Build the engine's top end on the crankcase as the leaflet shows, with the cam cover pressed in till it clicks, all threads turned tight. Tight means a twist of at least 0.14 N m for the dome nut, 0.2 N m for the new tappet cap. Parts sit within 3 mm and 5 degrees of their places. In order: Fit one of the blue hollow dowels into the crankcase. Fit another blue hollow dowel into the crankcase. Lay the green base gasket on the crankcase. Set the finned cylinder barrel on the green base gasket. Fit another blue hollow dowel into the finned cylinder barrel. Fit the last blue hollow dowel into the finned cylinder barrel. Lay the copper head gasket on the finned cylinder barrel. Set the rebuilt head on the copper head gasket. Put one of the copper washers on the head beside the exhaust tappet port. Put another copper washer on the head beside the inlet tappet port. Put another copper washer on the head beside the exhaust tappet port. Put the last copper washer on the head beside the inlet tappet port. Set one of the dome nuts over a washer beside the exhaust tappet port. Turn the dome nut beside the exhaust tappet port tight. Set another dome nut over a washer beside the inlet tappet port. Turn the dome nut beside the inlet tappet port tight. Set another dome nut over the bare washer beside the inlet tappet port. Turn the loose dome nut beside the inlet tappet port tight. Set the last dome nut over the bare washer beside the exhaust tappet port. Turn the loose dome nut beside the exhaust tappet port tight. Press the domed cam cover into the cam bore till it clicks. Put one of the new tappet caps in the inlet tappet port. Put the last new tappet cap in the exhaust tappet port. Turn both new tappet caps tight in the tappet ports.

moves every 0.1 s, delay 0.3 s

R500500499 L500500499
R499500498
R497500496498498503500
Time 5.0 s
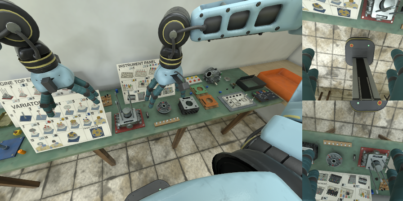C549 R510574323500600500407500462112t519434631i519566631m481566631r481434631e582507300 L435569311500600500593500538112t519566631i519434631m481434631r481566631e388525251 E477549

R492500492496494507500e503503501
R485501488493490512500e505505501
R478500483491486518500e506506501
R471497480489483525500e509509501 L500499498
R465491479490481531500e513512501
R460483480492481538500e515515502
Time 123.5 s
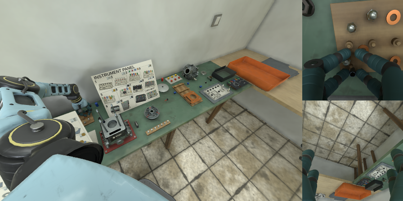C549 R617580266518594529415500553112t519434631i519566631m481566631r481434631e611547176 L383663368500600500412500452003t519510631i519490632m481487631r481513631e396559310 E531549

L500497499t500496498i500508496m500509497r500491497
L501491499500499500500t500496498i500508496m500509497r500491497
L502482498500497500500t500498499i500504498m500505499r500495499
L505470498500492500500
L509458498501487500500
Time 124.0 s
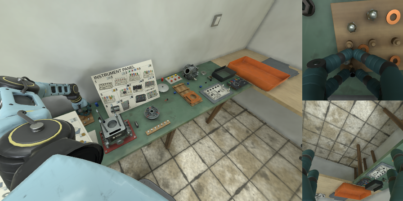C549 R617580266518594529415500553112t519434631i519566631m481566631r481434631e611547176 L383662368500600500413500452000t519507630i519494631m481489630r481512630e396559310 E531549

Re501499500 L514447497500480500500e481486470
L518437497500473500500
L521430497500468499500
L523426498500464500500t500499499i500503498
L525426499500463500500
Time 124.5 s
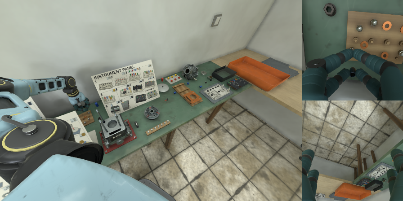C549 R617580266518594529415500553112t519434631i519566631m481566631r481434631e611547176 L386646367500600500423500436000t519507630i519494630m481488631r481512631e390553302 E531549

L526428501499462500500
L525434502499465499500i500503499
L522443503499469499500
L518456503499476499500t500498500
L513469502499483500500i500504499
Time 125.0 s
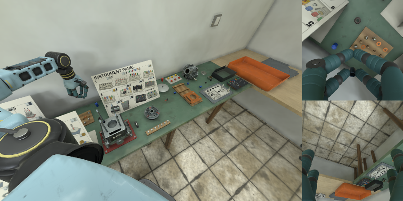C549 R617580266518594529415500553112t519434631i519566631m481566631r481434631e611546176 L397614368499600501468501405000t519507630i519494630m481488631r481512631e385549292 E531549

L509481501499489500500
L505490500
L502496500
hold
hold
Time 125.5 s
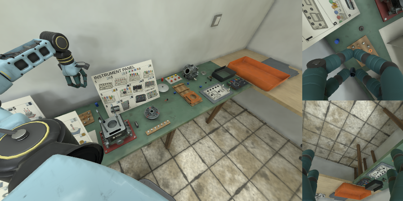C549 R617580266518594529415500553112t519434631i519566631m481566631r481434631e611547176 L403598369499600500498500400000t519507631i519494631m481488631r481512631e385548294 E531549

hold
B501498501
B506494506
B512487512
B518480518
B524474524
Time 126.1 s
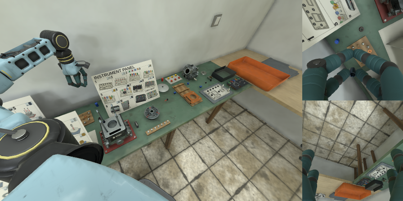C549 R617580266518594529415500553112t519434631i519566631m481566631r481434631e611547176 L404598369500600500498500400000t519507631i519494631m481488631r481512631e386548295 E531549

B530468530
B535463535
B539459539
B543455542
B546452545
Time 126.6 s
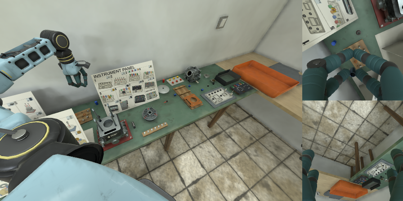C549 R618580266518594529415500553112t519434631i519566631m481566631r481434631e612547176 L404597369500600500498500400000t519507631i519494631m481488631r481512631e386549295 E531549

B547451547
B548450548
B549449547
B548450547
B546452545
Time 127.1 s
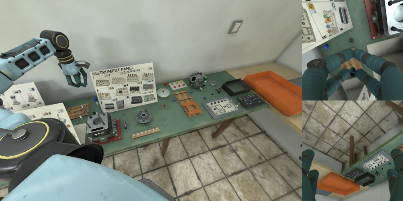C549 R617580266518594529415500553112t519434631i519566631m481566631r481434631e611547176 L404598369500600500498500400000t519507631i519494631m481488631r481512631e386548295 E531549

B543455543
B540459539
B535463535
B530467530
B525473525
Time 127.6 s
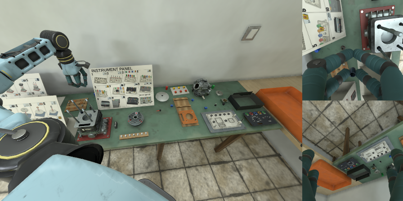C549 R617580266517594529415500553112t519434631i519566631m481566631r481434631e610547176 L403597369499600500498500400000t519507631i519494631m481488631r481512631e385548295 E531549

B520479520
B513486514
B506493507
hold
hold
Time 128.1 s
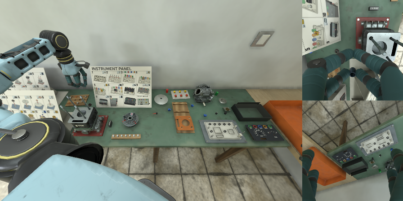C549 R617580266517594529415499553112t519434631i519566631m481566631r481434631e610547176 L403597369499600500498500400000t519507631i519494631m481488631r481512631e385548295 E531549

hold
hold
hold
hold
hold
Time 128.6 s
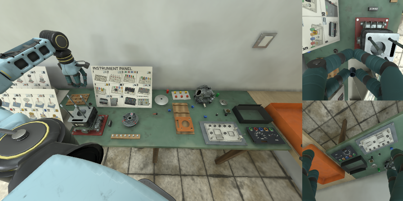C549 R617580266518594529415500553112t519434631i519566631m481566631r481434631e612547176 L404598369500600500498500400000t519507631i519494631m481488631r481512631e386548295 E531549

hold
hold
hold
hold
L502499494
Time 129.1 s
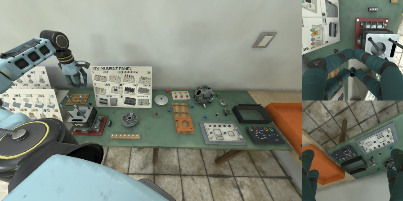C549 R617580266518594529415500553112t519434631i519566631m481566631r481434631e611547176 L403598369499600500498500400000t519507631i519494631m481488631r481512631e386548295 E531549

L504498488
L507498481
L510498476
L511499473500501499500
L511499474
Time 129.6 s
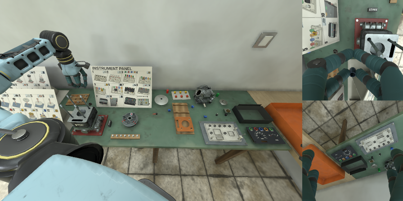C549 R617580266518594529415500553112t519434631i519566631m481566631r481434631e611547175 L404597367499600500498500400000t519507631i519494631m481488631r481512631e385548293 E531549

L509499478
L507500483
hold
L501500495
hold
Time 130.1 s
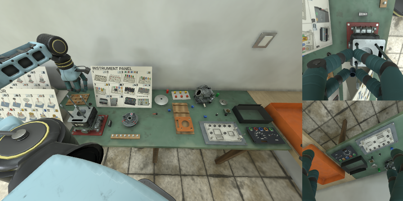C549 R617580266518594529415500553112t519434631i519566631m481566631r481434631e611547176 L409597357500600501497501400000t519507631i519494631m481488631r481512631e382547285 E531549

hold
hold
L500501499
L500504499
L500508498
L500511498
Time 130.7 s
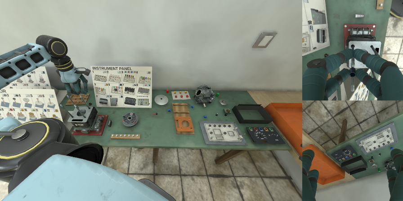C549 R617580266518594529415500553112t519434631i519566631m481566631r481434631e611547176 L409597355500600500497500400000t519507631i519494631m481488631r481512631e382547284 E531549

L500513498
L500514499
L500514499
L500515499500500501500
L500514499501500504500
